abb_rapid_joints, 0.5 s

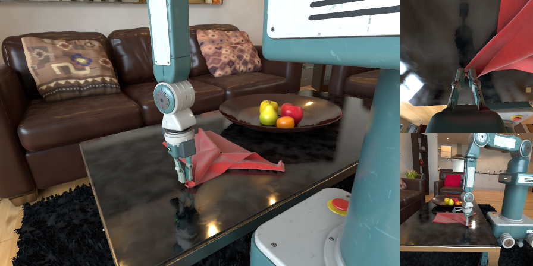R joints -19 82 96 -1 5 20, 401 133 472, -6 -2 -100, 0 -100 2, 7. Base. Camera -49 347 790, 80 -46 -38, -52 -85 -5
MoveAbsJ [-19.3,82.5,95.6,-1.1,5.4,20.5], vmax, fine, tool0;
g_MoveTo 7.1;
Set_base [0.0,0.0,0.0];

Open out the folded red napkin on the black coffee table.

MoveAbsJ [-19.2,82.1,95.8,-1.2,5.5,20.5], vmax, fine, tool0;
g_MoveTo 31.9;
Set_base [-0.1,0.0,0.0];
